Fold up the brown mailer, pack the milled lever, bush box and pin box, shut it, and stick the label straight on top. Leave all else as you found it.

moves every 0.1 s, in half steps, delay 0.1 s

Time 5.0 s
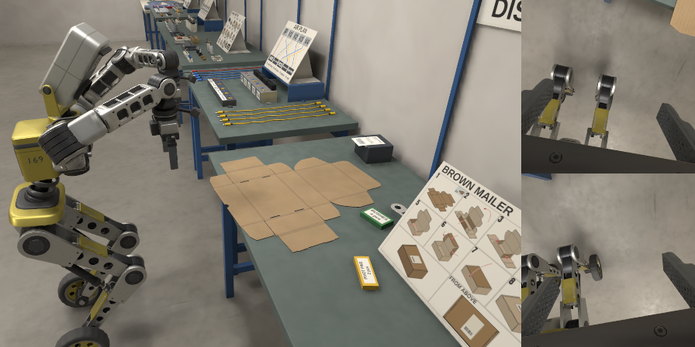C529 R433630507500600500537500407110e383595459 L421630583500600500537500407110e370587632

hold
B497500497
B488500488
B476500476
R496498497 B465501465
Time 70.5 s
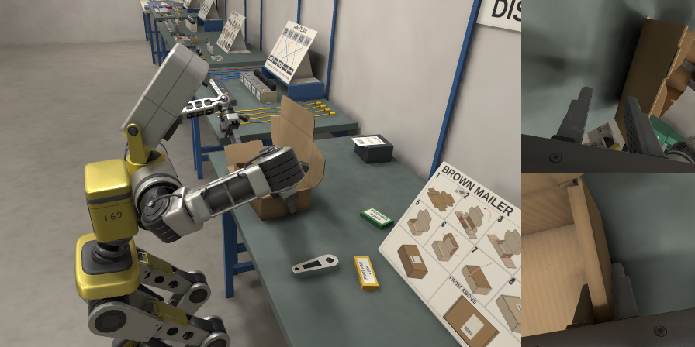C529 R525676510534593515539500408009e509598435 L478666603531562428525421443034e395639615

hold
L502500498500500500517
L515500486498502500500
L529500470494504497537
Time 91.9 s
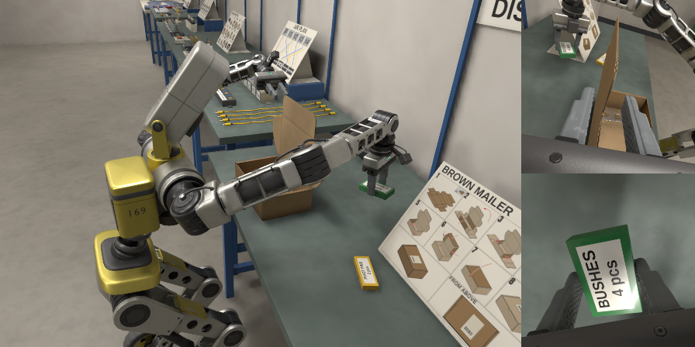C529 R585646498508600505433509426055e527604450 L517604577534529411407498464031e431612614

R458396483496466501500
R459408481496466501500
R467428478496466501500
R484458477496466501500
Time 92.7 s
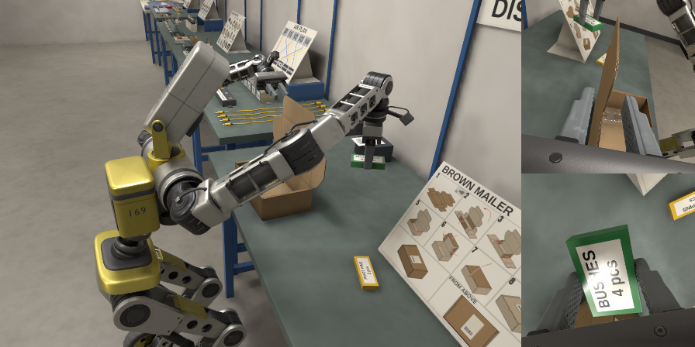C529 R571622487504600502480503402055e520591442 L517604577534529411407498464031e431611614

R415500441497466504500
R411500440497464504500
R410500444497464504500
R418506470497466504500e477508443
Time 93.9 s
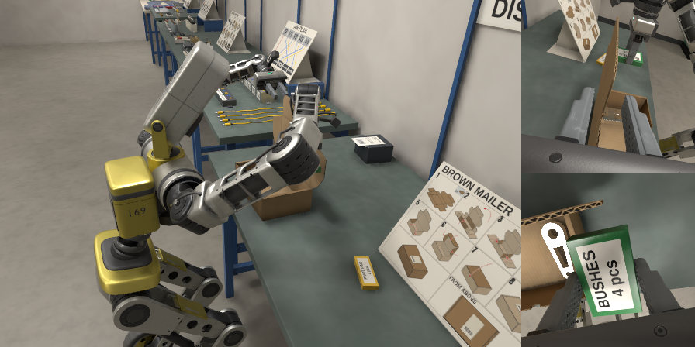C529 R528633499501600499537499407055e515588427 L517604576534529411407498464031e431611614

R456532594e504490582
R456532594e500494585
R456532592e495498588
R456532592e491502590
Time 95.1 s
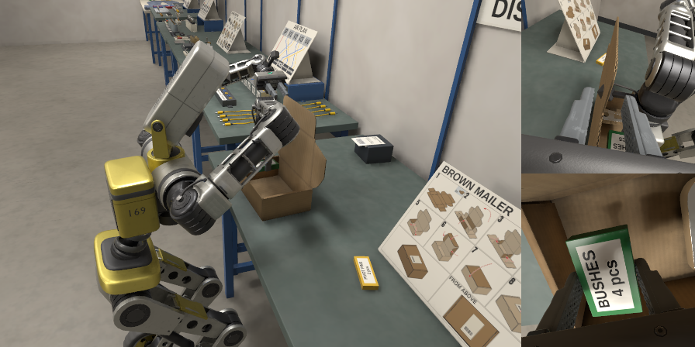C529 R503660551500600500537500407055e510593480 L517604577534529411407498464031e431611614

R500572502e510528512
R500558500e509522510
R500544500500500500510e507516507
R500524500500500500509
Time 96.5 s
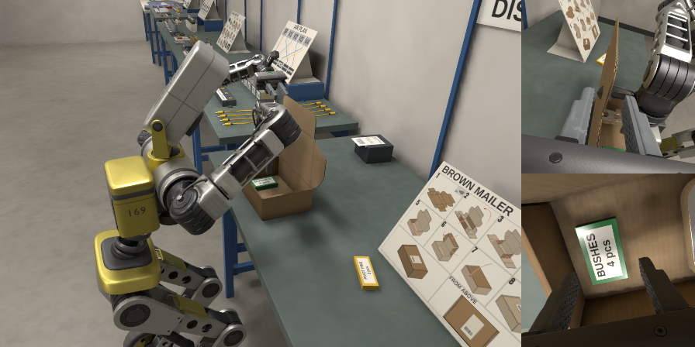C529 R504658550500600500536500407064e511593478 L517604577534529411407498464031e431611614

R532488418e524484419 L500500500
R536500409e528492409
R539504403e524496405
R539506403e518502404
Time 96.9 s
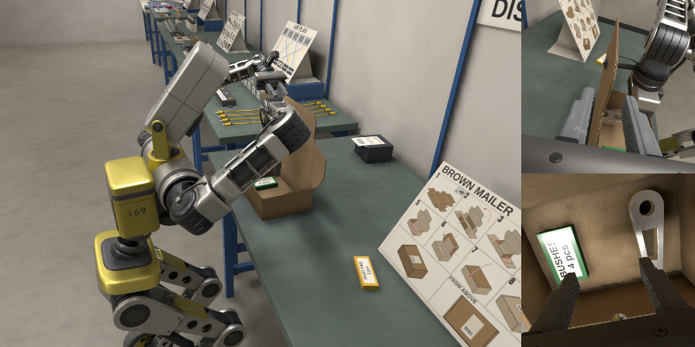C529 R511654533500600501537500407064e516588461 L517604577534529411407498464031e431611614

R539506403e512506405
R537504403498504500500e508510404
R539504403498514500500e500512405
R538504405500524500500e493516408
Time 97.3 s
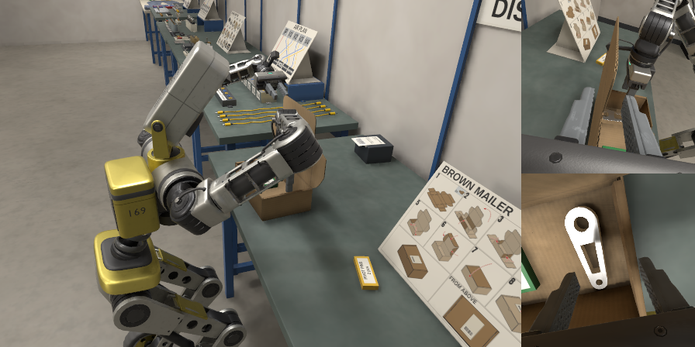C529 R519655511500600501535500406064e519590439 L517604577534529411407498464031e431611614

R538504405500538500500e487518409
R536504405498550502500e480518413
R536504405498560502500e475520419
R536504407498566500500e477534419
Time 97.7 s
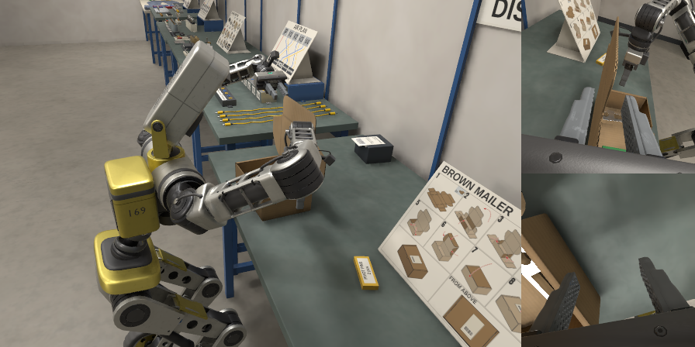C529 R527656490500600501509501400064e516594418 L517604577534529411407498464031e431611614

R536504407498568500500e481548422
R538504407498570500500e480556428
R540504407498570500500e477558433
R540504409498568500500e473550443
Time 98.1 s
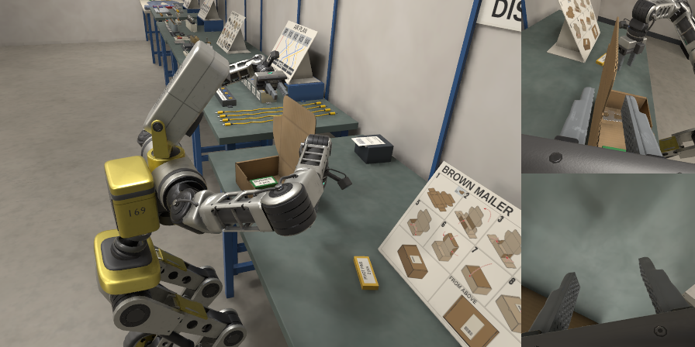C529 R535657469500600500458500409064e511604401 L517604577534529411407498464031e431611614

R547506417498568500500
R557508426498570498500
R569512441498570498500
R579514453498568500500
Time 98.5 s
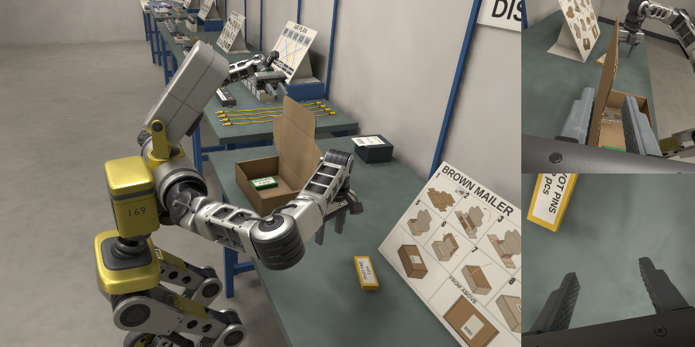C529 R546658450500600500418500443064e506613391 L517604577534529411407498464031e431611614

R588516462498568500500
R588522472500564500500
R564536482500544498500e525512520
R534546492498522498500e517524509
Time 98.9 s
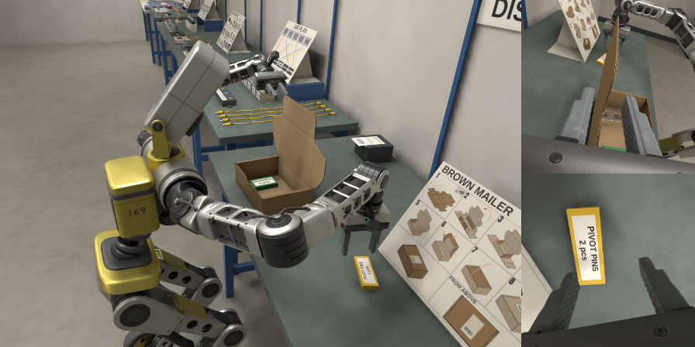C529 R564662441499600500400499491064e510613394 L517604577534529411407498464031e431611614

R512532498498508498500
R506510501500502498500
hold
hold
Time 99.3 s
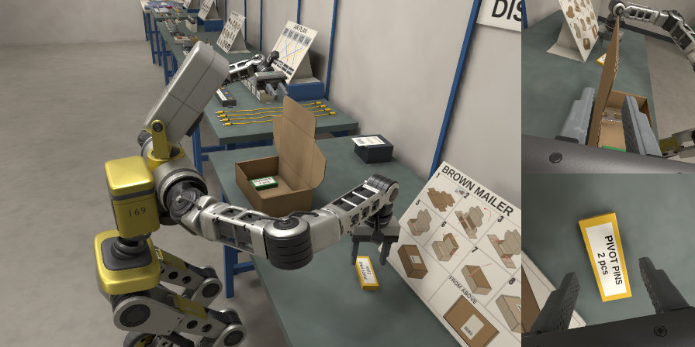C529 R568669440500600500400500501064e512616395 L517604577534529411407498464031e431611614

R500518502
R500536502
R500542500
R500538500
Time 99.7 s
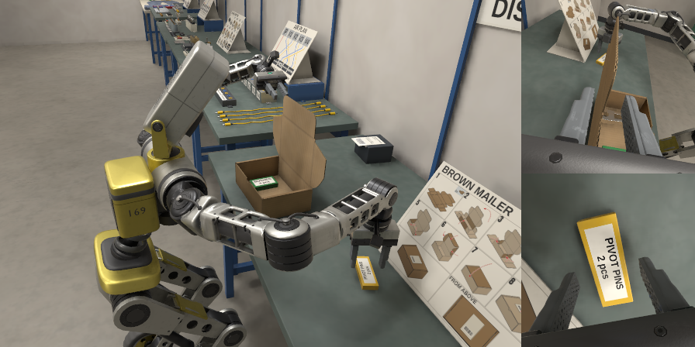C529 R568673440500600500400500501064e512618395 L517604577534529411407498464031e431611614

R500524500
hold
R500500500500502500500
R500498500500502500463
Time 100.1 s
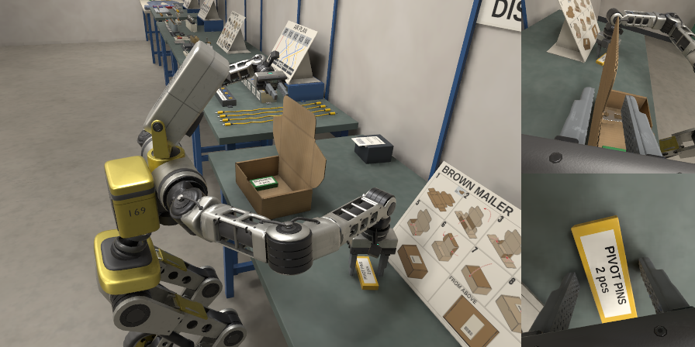C529 R568678440500600500400500501064e512619395 L517604577534529411407498464031e431611614

hold
hold
hold
hold
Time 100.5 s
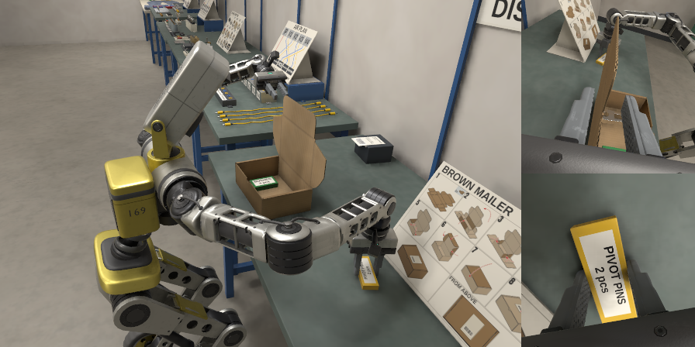C529 R568678440500600500400500502039e512619395 L517604577534529411407498464031e431611614

hold
R488464510500492500500
R472432520500482500500
R452428534500470500500
R435442546500460500500
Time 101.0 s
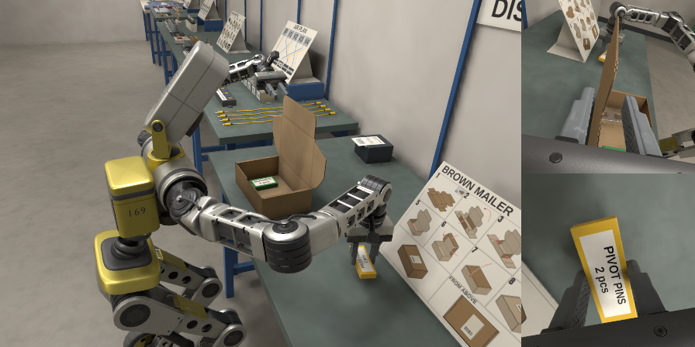C529 R564669443500600500400500492039e511618394 L517604577534529411407498464031e431611614

R429450551500454500500
R426450552500452502500
R426450552500452502500
R426450552500454502500
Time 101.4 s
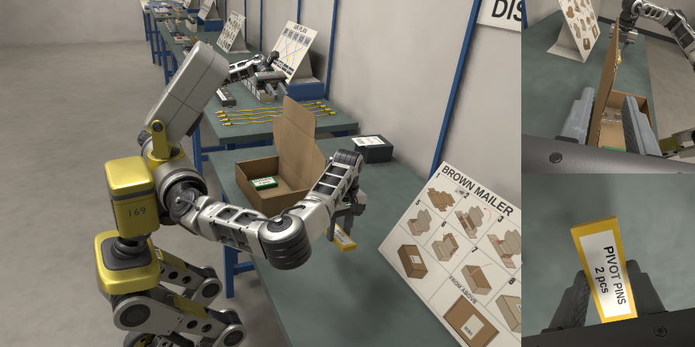C529 R548657454501600500409501459039e510615394 L517604577534529411407498464031e431611614

R426450554500454502500e505464521
R429454557502454502500e506460527
R442470569502454502500e515460541
R453488583500454502500
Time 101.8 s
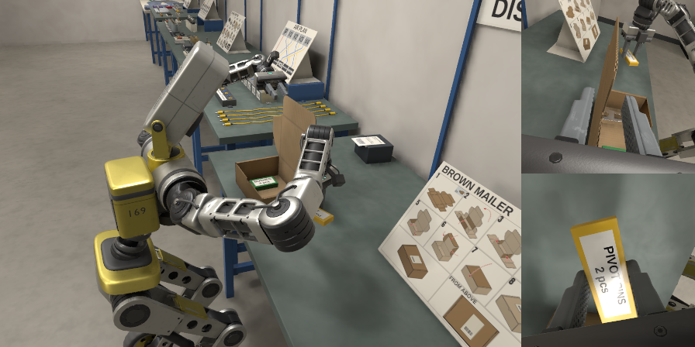C529 R533647467501600500429500430039e511608398 L517604577534529411407498464031e431611614

R462502593500452500500
R468508596502452500500
R469510598502454500500e528472586
R471510601502454500500e525476591
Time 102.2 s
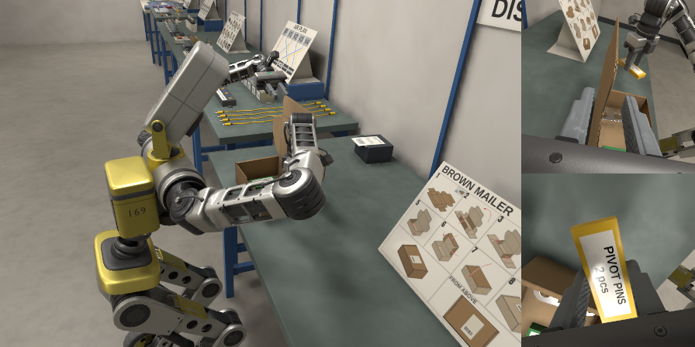C529 R524647487500600499459500409039e518600413 L517604577534529411407498464031e431611614

R469510598502454500500e520484595
R469510598502454502500e516490596
R469508600500454500500e512494599
R469510598500454500500e507500601
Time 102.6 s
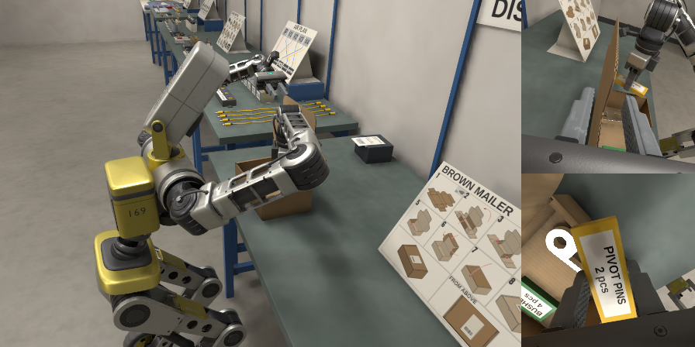C529 R518649509500600500493500400039e522596434 L517604577534529411407498464031e431611614

R471512597502456500500e502506596
R472514591502458500500e497510591
R477526575502464500500e495516576
R482540558502472500500
